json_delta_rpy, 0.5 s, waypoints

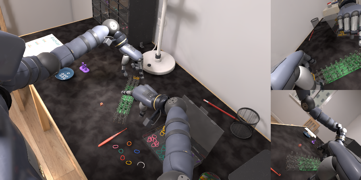R 532 199 78, -4 49 -87, -21 85 49, 71, tips 15 -12 123, 15 104 124, 6 44 74, -10 40 66, -21 40 59. L 633 348 71, -12 -22 -97, -68 73 -8, 35, tips 17 -16 123, 15 -89 128, 6 -43 75, -10 -40 67, -22 -39 60. Camera 108 -390 850, 43 58 -69, 83 -55 5

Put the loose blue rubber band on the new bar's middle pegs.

{"right": {"position": {"x": 0.1, "y": 0.1, "z": -0.1}, "thumb": {"thumb_x": 0.6, "thumb_y": 0.2, "thumb_z": 0.3}, "index": {"index_x": 0.0, "index_y": 1.1, "index_z": -0.1}, "middle": {"middle_x": -0.3, "middle_y": 0.2, "middle_z": -0.4}, "ring": {"ring_x": 0.0, "ring_y": 0.0, "ring_z": 0.1}, "little": {"little_x": 0.2, "little_y": 0.0, "little_z": 0.1}}, "left": {"position": {"x": -0.2, "y": -0.3, "z": -0.2}, "grip": 0.75, "thumb": {"thumb_x": -1.8, "thumb_y": 28.3, "thumb_z": 0.2}, "index": {"index_x": 0.4, "index_y": -16.7, "index_z": -3.6}, "middle": {"middle_x": 0.0, "middle_y": 0.0, "middle_z": -0.1}, "ring": {"ring_x": 0.2, "ring_y": 0.5, "ring_z": 0.5}, "little": {"little_x": 0.5, "little_y": 0.0, "little_z": 0.0}}}
